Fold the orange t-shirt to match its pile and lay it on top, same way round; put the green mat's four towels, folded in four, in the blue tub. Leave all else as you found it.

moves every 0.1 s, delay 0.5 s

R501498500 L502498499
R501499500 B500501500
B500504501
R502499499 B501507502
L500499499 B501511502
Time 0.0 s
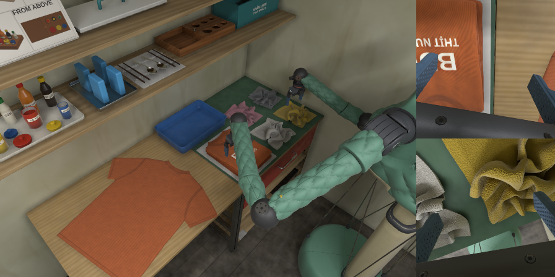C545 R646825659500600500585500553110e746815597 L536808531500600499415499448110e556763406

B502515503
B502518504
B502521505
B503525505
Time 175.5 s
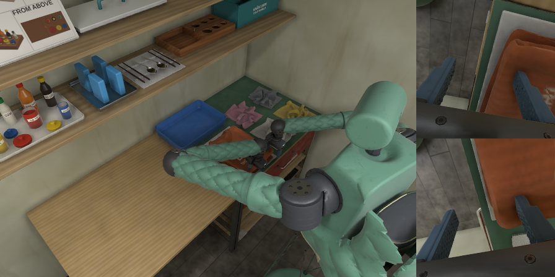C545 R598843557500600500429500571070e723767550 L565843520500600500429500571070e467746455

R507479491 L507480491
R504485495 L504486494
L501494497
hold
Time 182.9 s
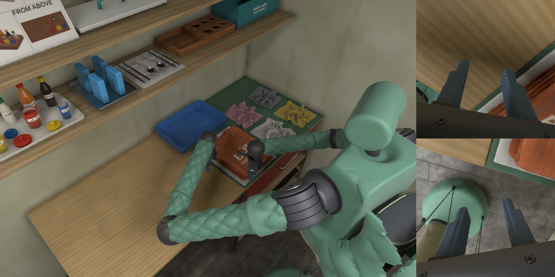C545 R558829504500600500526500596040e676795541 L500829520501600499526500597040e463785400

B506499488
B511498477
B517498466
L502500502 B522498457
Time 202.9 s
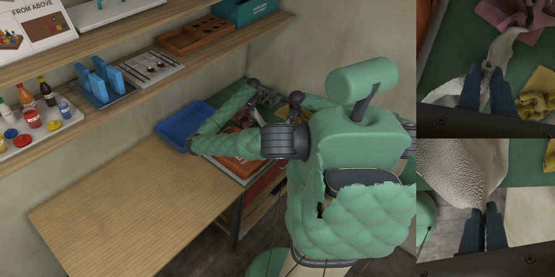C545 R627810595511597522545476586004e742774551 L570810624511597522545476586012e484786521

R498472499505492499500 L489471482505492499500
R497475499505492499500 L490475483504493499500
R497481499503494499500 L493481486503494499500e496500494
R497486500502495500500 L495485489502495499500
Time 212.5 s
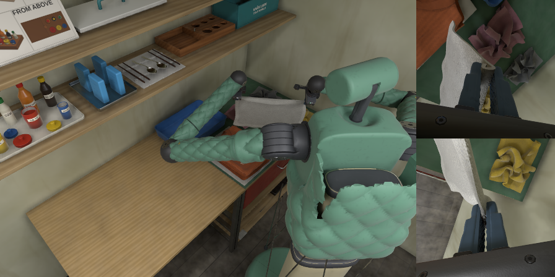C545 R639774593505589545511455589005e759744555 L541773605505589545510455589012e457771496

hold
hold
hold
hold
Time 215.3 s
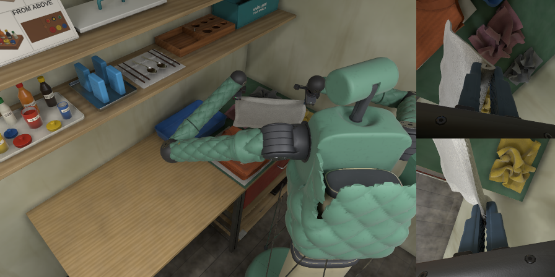C545 R638774593505589545510455589005e759744555 L541773605505589545510455589012e456771496

B500511564
B499512571
L501498499 B499513576
B499514578
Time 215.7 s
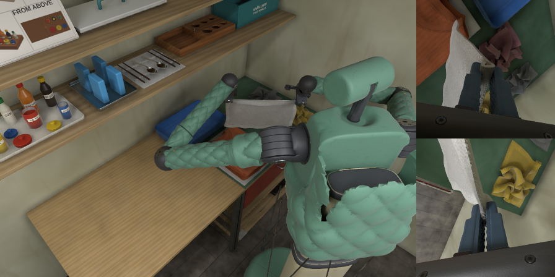C545 R618774594500589545501455589005e738744571 L520773595500589545501455589012e446771473

B499515582
B499514582
B500514581
B500514577
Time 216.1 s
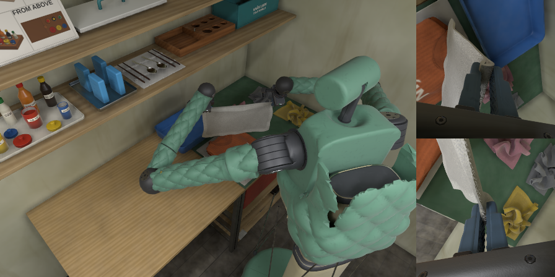C545 R586774590493589545486455588005e712744586 L489774574493589545485455588012e438771446

B499513574
B499512570
B500510562
B500510556
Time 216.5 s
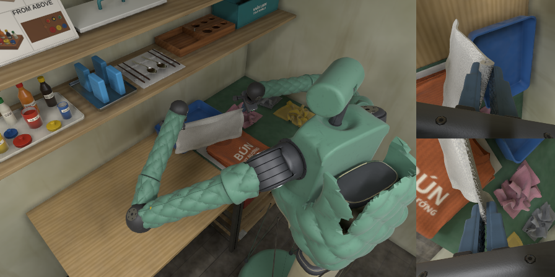C545 R543774575482589542465455582005e667744602 L452774537482589542465455582011e433771400

B500508545
B500507537
B500504527
B500503516
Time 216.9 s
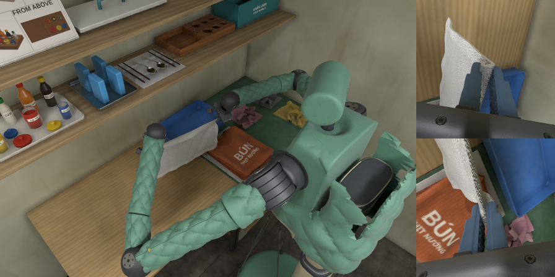C545 R504774550473589536446455571005e613744606 L426773491473589536446455571011e441771350

B500501507
hold
hold
hold
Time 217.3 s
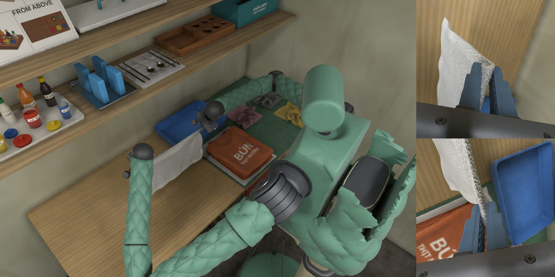C545 R486774533468589532438455564005e591744603 L416774464468589532437455563011e448771330

hold
hold
hold
hold
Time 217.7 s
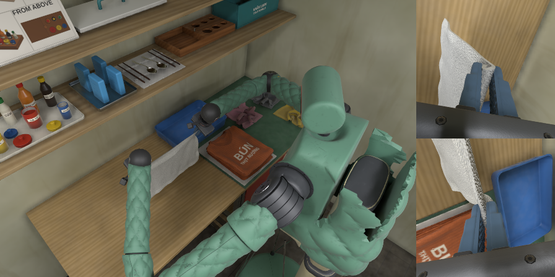C545 R484774530468589532436455562005e588744603 L415773460468589532436455562011e449771327

hold
hold
hold
R500501501 L500501501
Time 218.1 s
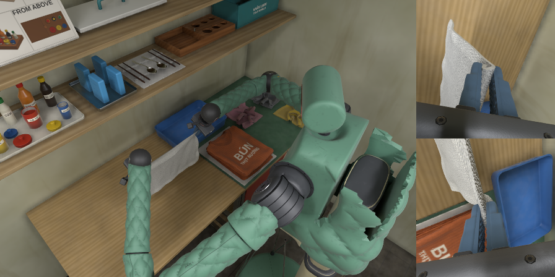C545 R484774530468589532436455562005e588744603 L415774460468589532436455562011e450771327

R498503502 L498504503
R495507504 L495508505500501500500
R492511507500500500500 L492513508
R490515508499500499500 L491520510
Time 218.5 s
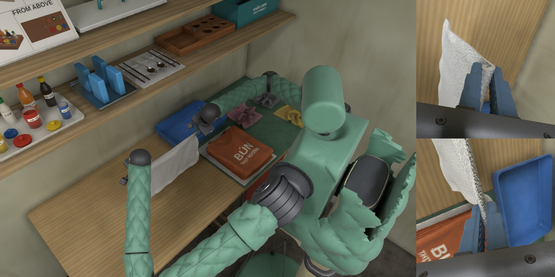C545 R484774531468589532436455562005e588744603 L415773461468589532436455562011e449771327

R490518508 L491525511499500500500
R491522507499500499500 L491531509498500499500
R492525505499500499500 L493535508
R497527502499500499500 L498534504499500499500
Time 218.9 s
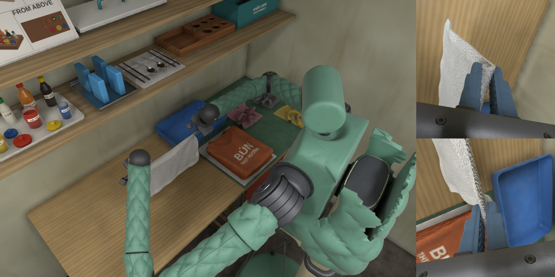C545 R482776532468589532436455562005e588745602 L413777462468589532436455563011e450773329

R502530498498500499500 L502533499499500499500
R508530494498500499500 L508531493498501499500
R513532490498500498500e504515495 L513532489498501498500
R515530487498500497500 L515529487498500498500e511510494
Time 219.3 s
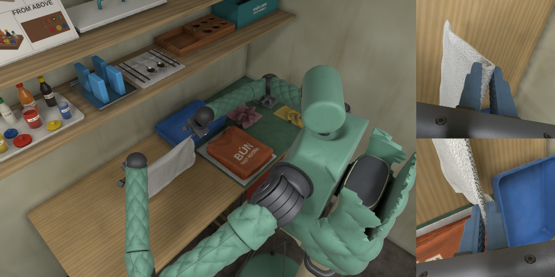C545 R477784535469590531436457563005e588748601 L409787466469590530436457563011e451776332

R517529485497500497500 L516528486497500497500
R519529482497499497500 L518527485497500497500
R522529480496499496500 L520527482496500497500
R525527478496500496500 L522525480496500496500
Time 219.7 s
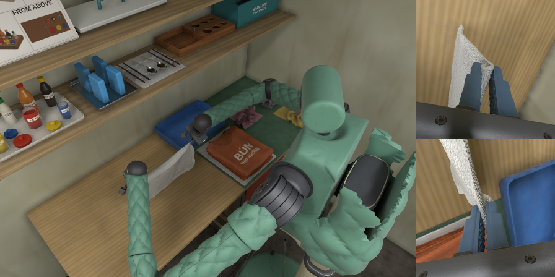C545 R478799534471592528435460565005e590756599 L410804465471592528435460565011e455781328

R527526475495500495500 L524523478496500495500
R527524475495500495500 L524521478495500495500
R526521476495500495500e504514494 L523519480495500495500
R525519477495500495500e504512494 L522517480495500495500
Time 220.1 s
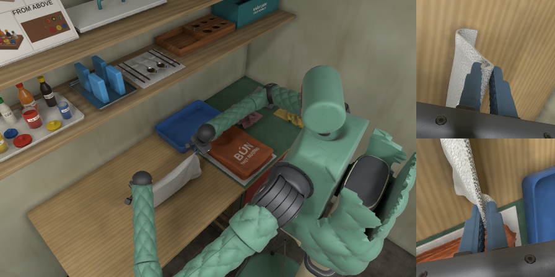C545 R485812527475594525433465566005e593763597 L416817459475594525434465566011e460782323

R525518478494500494500e504513493 L522516480494500495500
R522515481494500494500e504512494 L520513482494500495490
R520512483495500495500 L518511484495500495500
R515507487496500496500 L514506487496500496500
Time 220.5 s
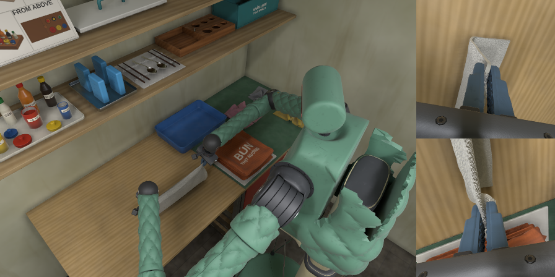C545 R495823516482597518432474568005e596771594 L426828450482597518432474568006e464781316

R512505490497500497500 L511504490497500497500
R509503493498500497500 L508503493498500497500
R506502496 L506501496
R503500499499500499500 L503499499499500499500
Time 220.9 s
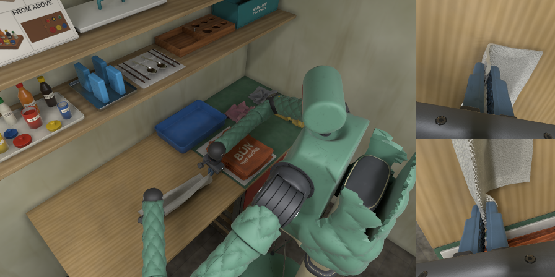C545 R505831507489599510430485570005e598776591 L434835441489599510430485570006e466780311

R502499500 L502499500
hold
hold
hold
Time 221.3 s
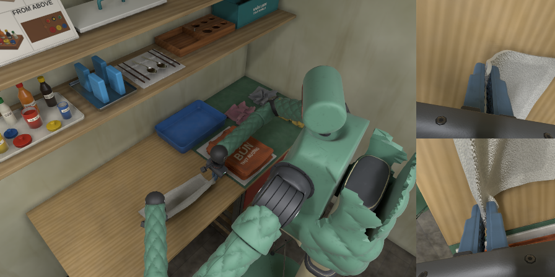C545 R509833503493600507430490570005e599778590 L438837437493600507429490570005e466779310

hold
L501498499
hold
hold
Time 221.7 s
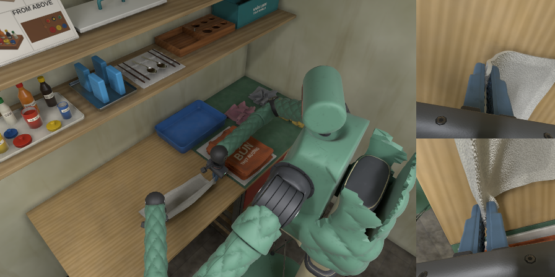C545 R509834503494600506429491570005e599778590 L438837437494600506429491570005e466779310

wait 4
R500499501499500499500 L500498501499501499500
R499499503497500498500 L498498504497501498500
R496499506495501496500 L495499508495501496500
R494500509494502495500 L492499511494501495500
R492501512492502493500 L488501514491501493500
R490502514490502491500 L486501517489502491500
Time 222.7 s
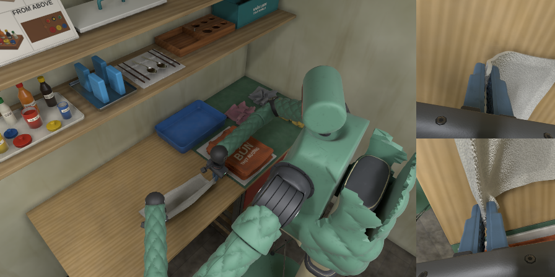C545 R509834503495600506429492570005e599778590 L438837437494600506430492571005e466779310

R488503515488502490500 L485501520489503490500
R488503515488502489500 L485502520489503489500e479507550
R488507516488502489500 L485505520488503489500e472496551
R488511516488502489500 L485508520487502489500e468487551
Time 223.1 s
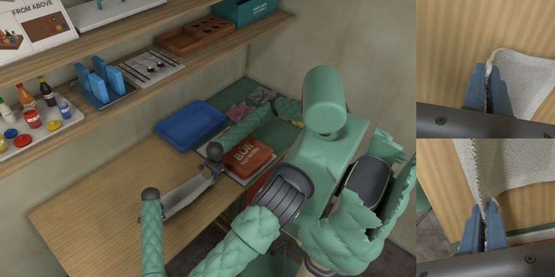C545 R506834506502600497431503572005e600777591 L434838441502600497430504572005e462783320

R488515515487503489500 L485512520487502489500e469484553
R489516515488503490500 L485513519488503490500e473484553
R490518515489502490500 L485515518489503490500e476483554
R490518513490502491500 L487515517490502491500e480484553
